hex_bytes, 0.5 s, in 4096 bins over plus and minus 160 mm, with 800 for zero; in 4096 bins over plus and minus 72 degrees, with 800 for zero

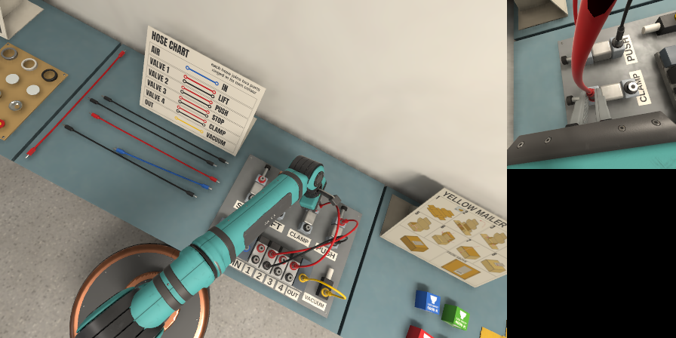R 375 867 163, 50 83 -25, -44 0 -90, 13. Base. Camera 961, 16 94 31, 99 -17 0

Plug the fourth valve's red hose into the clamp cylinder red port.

7BC8028628067EF803FFF800800800
